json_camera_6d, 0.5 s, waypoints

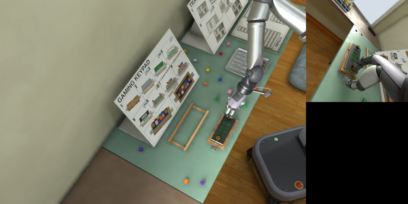R 351 42 1415, 11 51 85, -78 58 -25, 40, tips 12 13 104, 20 66 106, 5 66 105, -8 34 55. Base. Camera 1312, -10 -52 -85
{"arm": {"position": [0.351, 0.042, 1.415], "rotation": [0.621, 0.634, -0.461, -0.776, 0.580, -0.248], "gripper": 0.040, "thumb": [0.012, 0.013, 0.104], "index": [0.020, 0.066, 0.106], "middle": [0.005, 0.066, 0.105], "ring": [-0.008, 0.034, 0.055]}, "base": [0.000, 0.000, 0.000]}

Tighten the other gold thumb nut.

{"arm": {"position": [0.356, 0.053, 1.421], "rotation": [0.324, 0.791, -0.520, -0.941, 0.328, -0.086], "gripper": 0.040, "thumb": [0.012, 0.013, 0.104], "index": [0.020, 0.066, 0.106], "middle": [0.005, 0.066, 0.105], "ring": [-0.008, 0.034, 0.055]}, "base": [0.000, 0.000, 0.000]}
